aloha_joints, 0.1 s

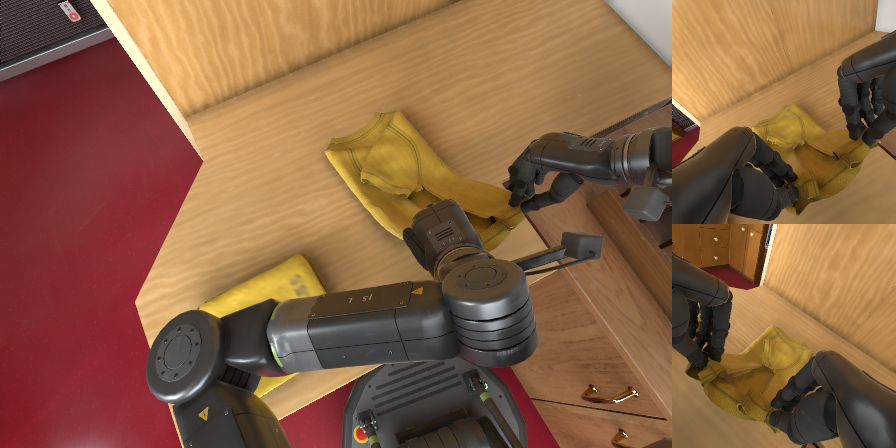R joints 115 63 -121 131 69 -41 60, 381 -147 985, -12 25 -96, 92 39 -2, 0, tips 15 36 125, 21 50 126, 4 52 126, -13 47 122, -27 49 109. L joints 65 18 -72 130 35 -106 100, 355 -32 985, -1 -28 -96, -100 -6 2, 0, tips 16 -37 125, 22 -51 126, 5 -50 125, -12 -47 122, -28 -49 110. Torso joints 313. Base. Camera 245 159 1532, 33 -8 -94, -33 -94 -3
[1.140, 0.319, -1.251, 2.274, 0.618, -1.852, 1.745, 0.00, 0.016, -0.037, 0.125, 0.022, -0.051, 0.126, 0.005, -0.050, 0.125, -0.012, -0.047, 0.122, -0.028, -0.049, 0.110, 2.002, 1.093, -2.119, 2.291, 1.212, -0.708, 1.055, 0.00, 0.015, 0.036, 0.125, 0.021, 0.050, 0.126, 0.004, 0.052, 0.126, -0.013, 0.047, 0.122, -0.027, 0.049, 0.109, 0.313, 0.000, 0.000, 0.000]

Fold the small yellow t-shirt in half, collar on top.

[1.222, 0.330, -1.231, 2.258, 0.729, -1.840, 1.800, 0.00, 0.019, -0.068, 0.110, 0.019, -0.034, 0.118, 0.005, -0.042, 0.121, -0.012, -0.048, 0.122, -0.028, -0.049, 0.109, 2.053, 1.082, -2.096, 2.261, 1.346, -0.735, 1.012, 0.00, 0.019, 0.070, 0.110, 0.019, 0.033, 0.118, 0.005, 0.044, 0.121, -0.013, 0.047, 0.122, -0.027, 0.049, 0.109, 0.312, 0.000, 0.000, 0.000]
